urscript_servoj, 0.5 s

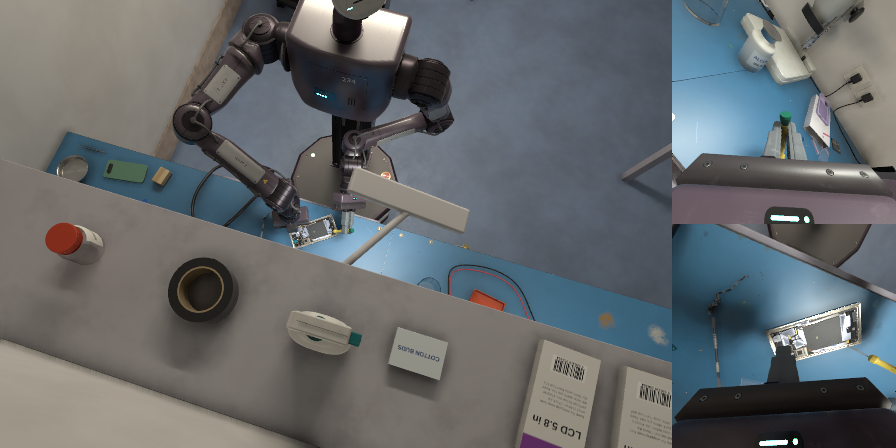R joints 89 21 -117 97 -59 -7 -39, 440 -49 61, 6 6 -100, -42 91 3, 0. L joints -21 16 -52 116 68 -20 40, 404 120 96, 88 20 -44, 46 -62 63, 8. Torso joints 748. Base. Camera 781 200 1459, -27 -8 -96, -30 95 0
servoj([1.5552, 0.3584, -2.0377, 1.6998, -1.0263, -0.1200, -0.6784]) # right
rq_move(255) # right
servoj([-0.3587, 0.2752, -0.9102, 2.0291, 1.1829, -0.3534, 0.7049]) # left
rq_move(237) # left
set_torso([0.748])
set_base([0.000, 0.000, 0.0000])

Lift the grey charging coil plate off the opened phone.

servoj([1.5148, 0.2352, -2.1050, 1.5343, -1.0234, -0.0378, -0.9097]) # right
servoj([-0.4011, 0.1395, -0.8327, 1.9861, 1.2207, -0.3498, 0.6879]) # left
rq_move(255) # left
set_base([0.000, 0.000, 0.0003])
